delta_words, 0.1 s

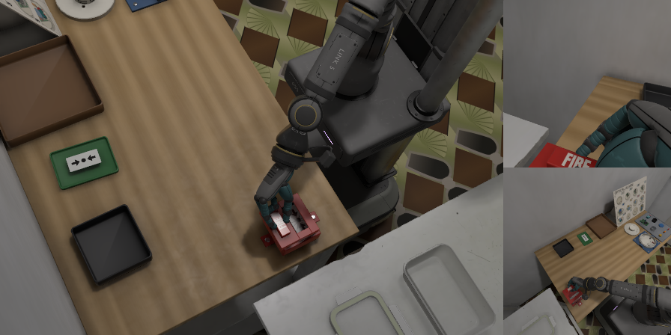R 167 1142 437, 30 78 -56, -88 0 -47, 6, tips 13 26 104, 13 52 106, 6 37 53. Base. Camera 1232, 9 90 43, 100 -10 0

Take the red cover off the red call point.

R left 44 up 3 near 27 cw 1 close 6t503521492i504479491m500500500 B500500500
